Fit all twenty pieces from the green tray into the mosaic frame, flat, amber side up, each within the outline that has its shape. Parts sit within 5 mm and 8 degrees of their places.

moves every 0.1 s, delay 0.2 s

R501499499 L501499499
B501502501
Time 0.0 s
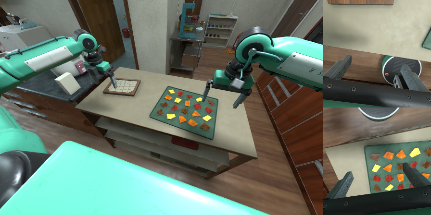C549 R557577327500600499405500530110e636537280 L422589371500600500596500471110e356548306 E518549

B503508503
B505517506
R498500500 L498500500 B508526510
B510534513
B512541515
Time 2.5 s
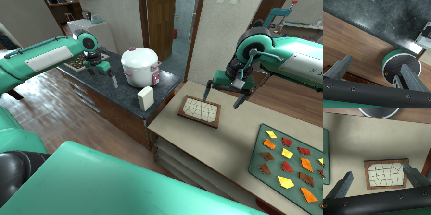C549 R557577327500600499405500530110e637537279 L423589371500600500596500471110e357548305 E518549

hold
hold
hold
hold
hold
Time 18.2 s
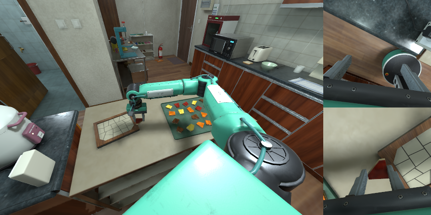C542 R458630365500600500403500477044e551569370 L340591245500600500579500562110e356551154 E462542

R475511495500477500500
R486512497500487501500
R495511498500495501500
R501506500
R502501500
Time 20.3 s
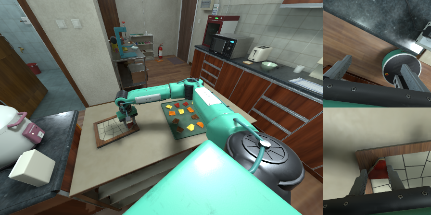C542 R446639363500600500416500446044e539573369 L340591245500600500579500562110e356551154 E463542

R502504499
R502503499
hold
R502500500
hold
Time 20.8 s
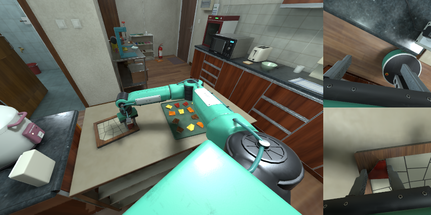C542 R447641363500600500416500446044e539574369 L340591245500600500579500562110e356551154 E463542

hold
R502499500500500500510
R502499500500500500508
hold
hold
hold
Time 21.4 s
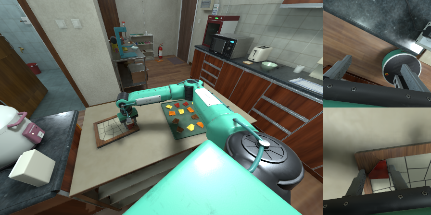C542 R447641363500600500416500446052e540574369 L340591245500600500579500562110e356551154 E463542

hold
R502492500
R506485500500502500500
R521482503500508500500
R537483507500514500500
R546486510500518500500e543489500
R548490510500519500500
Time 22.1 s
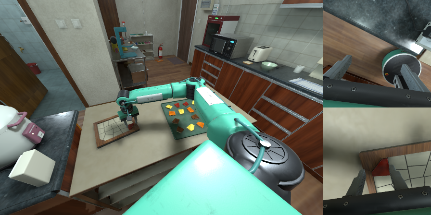C542 R453635364500600500412500452052e549571370 L340591245500600500579500562110e356551154 E463542

R548494509500519500500
R548496509500519500500
R548497509500519500500
R549498509500519500500
R549499509499519499500
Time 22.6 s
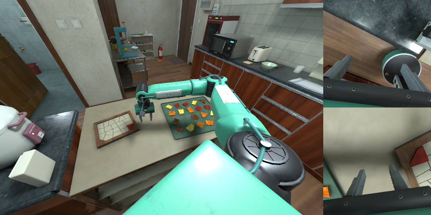C542 R477632369499600500401500486052e573568366 L340591245500600500579500562110e356551154 E463542

R548500509499519499500
R548501509500519500500
R548502509500519500500
R548504509500519500500
R546507508500519500500
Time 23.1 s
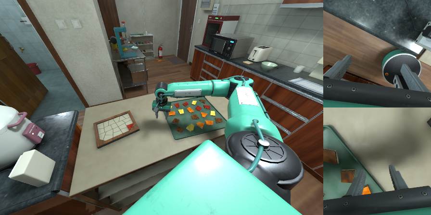C543 R503632375500600500402500521052e597565357 L340591245500600500579500562110e356551154 E463542

R540509507500516500500
R532511506500513499500
R519512503500507499500
R508511501500503500500
R502507500
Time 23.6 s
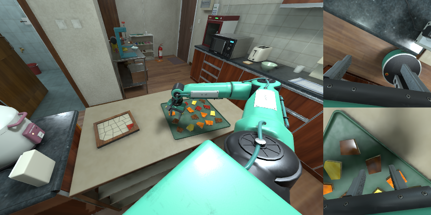C542 R523637379500600500413500549052e609563348 L339591246500600500579500562110e355551154 E463542

hold
hold
hold
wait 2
R499499499
hold
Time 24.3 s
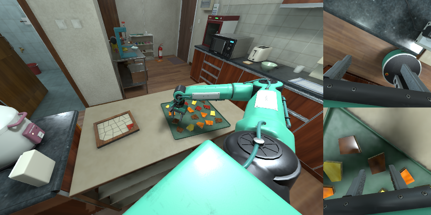C542 R524640379500600500413500550052e610563348 L340591246500600500579500562110e355551154 E463542

hold
hold
R501502500
R501505500
R501508499
R500510499
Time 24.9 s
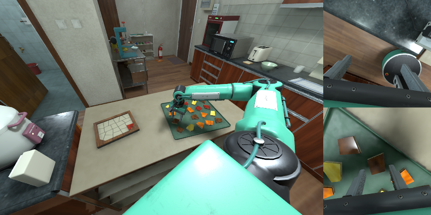C542 R524640379500600500413500550052e609563348 L340591246500600500579500562110e355551154 E463542

R500508499
R500505499
hold
hold
hold
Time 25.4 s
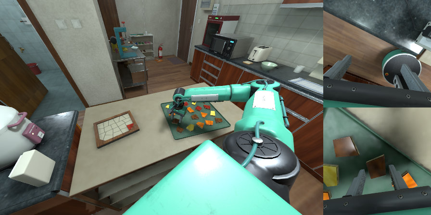C542 R524644379500600500413500550052e609564348 L340591246500600500579500562110e355551154 E463542

R501499499500500500460
R501499499500500500460
R501499499500500500460
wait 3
R500500500500500500461
hold
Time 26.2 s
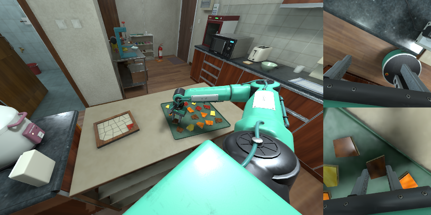C542 R524644379500600500413500550038e609564348 L340591246500600500579500562110e355551154 E463542

hold
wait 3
R501492499e499495501
R498483499
R484476495501503500500
R468475490500506500500
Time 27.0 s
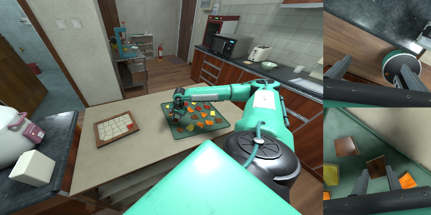C543 R524641379500600500413500550038e609563348 L340592246500600500579500562110e355551154 E463542

R455479489500509500500
R449485487500510500500
R446489486500510500500
R446491485500510501500e453506524
R447493486500511501500e449503522
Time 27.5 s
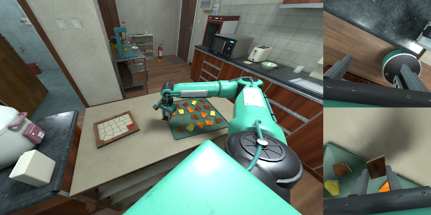C543 R500632373501600500422501563038e592566359 L340592246500600500579500562110e356551154 E463542

R446494486500511500500
R446496485500510500500
R445498485500510501500
R446499486501511501500
R447500486501511501500
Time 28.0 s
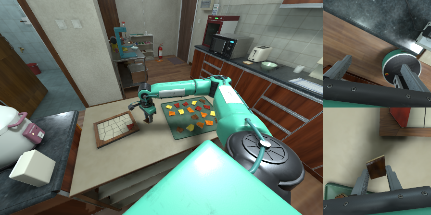C542 R471629365501600499436501577038e564569368 L340592245500600500579500562110e356551154 E463542

R447502486500510501500
R449505486500509501500
R456510488500508501500
R467513491500507501500
R482513495
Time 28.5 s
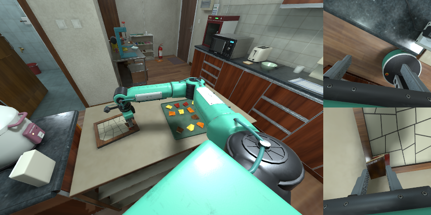C542 R444632358500600500451501587038e536573369 L340592245500600500579500562110e356551154 E462542

R495511498
R501506500
hold
hold
hold
